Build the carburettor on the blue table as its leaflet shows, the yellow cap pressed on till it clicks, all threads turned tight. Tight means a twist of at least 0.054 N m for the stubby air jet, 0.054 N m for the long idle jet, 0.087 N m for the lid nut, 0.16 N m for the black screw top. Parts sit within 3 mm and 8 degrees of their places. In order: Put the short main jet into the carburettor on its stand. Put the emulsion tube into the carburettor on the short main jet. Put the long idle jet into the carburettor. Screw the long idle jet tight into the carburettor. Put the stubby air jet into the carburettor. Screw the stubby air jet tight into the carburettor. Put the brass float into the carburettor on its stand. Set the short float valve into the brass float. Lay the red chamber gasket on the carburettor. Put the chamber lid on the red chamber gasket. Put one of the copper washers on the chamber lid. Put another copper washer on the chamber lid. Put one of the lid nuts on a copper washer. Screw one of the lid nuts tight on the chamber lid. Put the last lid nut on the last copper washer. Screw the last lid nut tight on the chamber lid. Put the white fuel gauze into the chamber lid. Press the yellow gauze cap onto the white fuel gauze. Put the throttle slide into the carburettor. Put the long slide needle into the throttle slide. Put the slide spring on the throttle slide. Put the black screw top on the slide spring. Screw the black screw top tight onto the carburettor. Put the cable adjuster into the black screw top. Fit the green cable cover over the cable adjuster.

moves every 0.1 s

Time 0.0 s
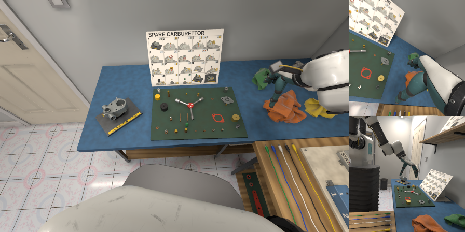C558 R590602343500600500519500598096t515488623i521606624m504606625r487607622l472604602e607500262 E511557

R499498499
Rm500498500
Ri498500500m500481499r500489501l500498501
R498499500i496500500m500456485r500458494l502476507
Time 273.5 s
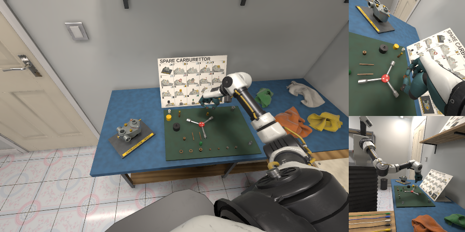C550 R543639386500600500410500543001t518534606i519556608m507545564r490542558l478541552e587600301 E474549

R433498481500481500500
R434498480500481500500
R434498481500481500500
R434498480500481500500
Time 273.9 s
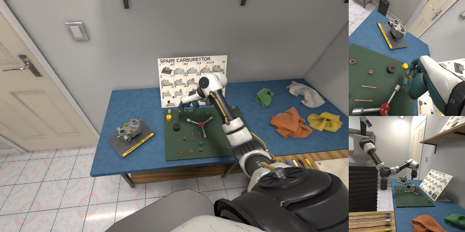C550 R516639378500600500401500517001t518534606i519556608m507545564r490542558l478541552e565612304 E474549

R434498481500481500500
R435498481500481500500
R434498480500480500500
R435498480500481500500
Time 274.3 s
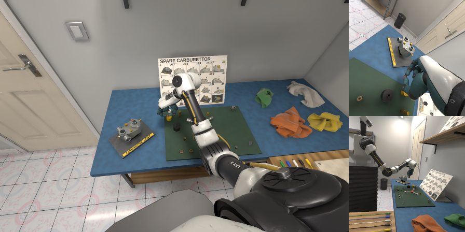C550 R490639370500600500401500490001t518534606i519556608m507545564r490542558l478541552e538616305 E474549

R434498480500481500500
R434498480500481500500
R437498481500481500500
R443499483500483500500
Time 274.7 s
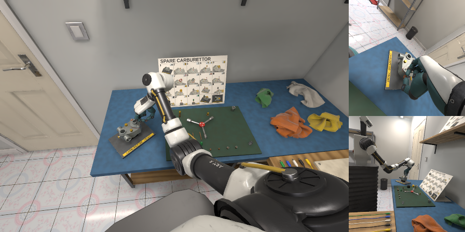C550 R464639363500600500407500464001t518534606i519556608m507545564r490542558l478541552e513611303 E474549

R460503488500488500500
R478507492501494500500
R492510496501498500500
R498510498
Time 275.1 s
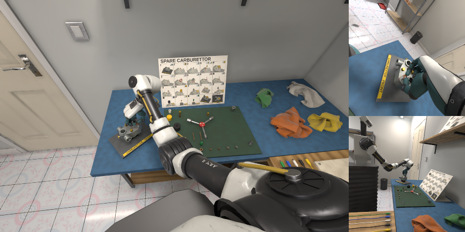C550 R456643360500600500410500456001t518534606i519556608m507545564r490542558l478541552e504607302 E474549

R500506499
hold
hold
hold
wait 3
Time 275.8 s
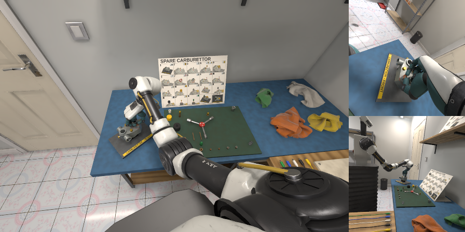C550 R456644361500600500410500456001t518534606i519556608m507545564r490542558l478541552e504607302 E474549

R500500500
R500502501499500501500
hold
hold
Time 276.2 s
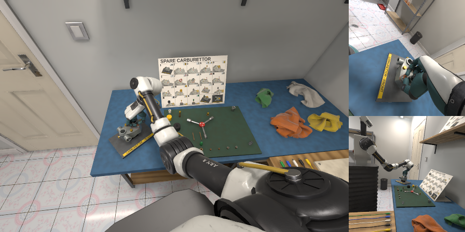C550 R456645361499600499410499456001t518534606i519556608m507545564r490542558l478541552e505607303 E474549

hold
R500499498
hold
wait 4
R500500499
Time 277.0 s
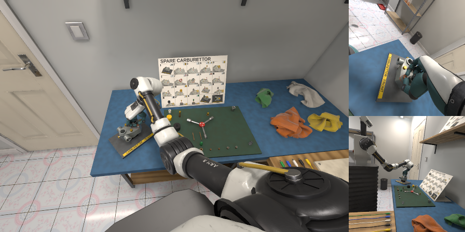C550 R456645361499600499410499456001t518534606i519556608m507545564r490542558l478541552e505607303 E474549

R500501499
R500502499
R499501498
R499500498
